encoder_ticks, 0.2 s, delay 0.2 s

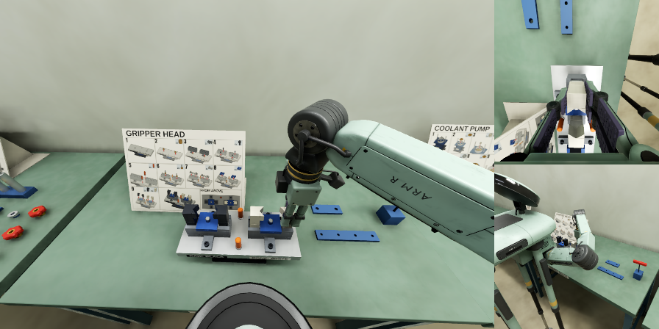R joints 97 107 -57 136 -54 98 137, 475 -99 170, 0 1 -100, -100 0 0, 27. Torso joints 619. Base. Head 1 41. Camera 239 2 538, 76 2 -65, 2 -100 0
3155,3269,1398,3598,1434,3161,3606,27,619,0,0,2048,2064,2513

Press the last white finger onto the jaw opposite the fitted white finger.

3154,3275,1405,3596,1440,3166,3604,0,619,0,0,2048,2065,2513
